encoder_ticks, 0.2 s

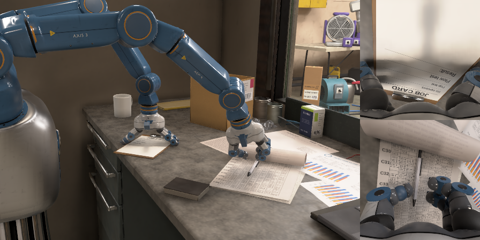R joints 0 76 -28 54 35 28 6, 708 -229 59, 44 12 -89, 71 -65 26, 22, tips 0 -23 108, 15 21 110, -15 21 110. L joints 6 68 7 88 -53 34 20, 516 122 4, 1 0 -100, -92 39 -1, 115, tips 0 92 100, 15 -91 103, -15 -93 101. Torso joints 252. Camera 65 -1131 464, 40 88 -27, 91 -41 1
2047,2914,1735,2663,2452,2365,2118,22,0,-23,108,15,21,110,-15,21,110,2116,2821,2131,3046,1449,2436,2279,115,0,92,100,15,-91,103,-15,-93,101,252

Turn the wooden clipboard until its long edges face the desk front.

2047,2914,1734,2661,2451,2366,2119,22,0,-23,108,15,21,109,-15,21,109,2100,2824,2109,3040,1478,2427,2367,115,0,92,100,15,-92,102,-15,-92,101,251
